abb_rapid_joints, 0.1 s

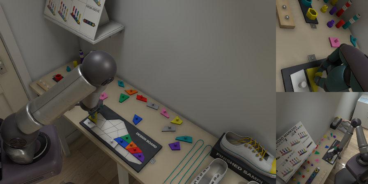R joints 13 53 40 131 -1 -17 -59, 341 226 44, 0 -1 -100, 38 93 -1, 1, tips 15 34 124, 16 56 126, 6 44 64, -10 42 57, -21 41 52. Torso joints 727. Camera 208 -582 955, 31 65 -69, 90 -43 1
MoveAbsJ [13.2,53.2,40.0,131.0,-0.7,-17.1,-59.4], vmax, fine, tool0;
g_MoveTo 1.2;
Set_thumb [14.7,34.0,124.4];
Set_index [15.9,56.1,126.1];
Set_middle [6.5,44.2,64.5];
Set_ring [-10.4,42.5,57.1];
Set_little [-21.4,41.3,52.0];
Set_torso [726.7];

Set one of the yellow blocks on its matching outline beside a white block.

MoveAbsJ [12.4,54.6,39.2,130.8,-0.7,-18.7,-59.5], vmax, fine, tool0;
g_MoveTo 0.0;
Set_thumb [15.8,42.1,122.3];
Set_index [17.0,48.2,123.8];
Set_middle [6.4,44.1,64.2];
Set_ring [-10.7,42.8,56.9];
Set_little [-21.0,41.3,52.0];
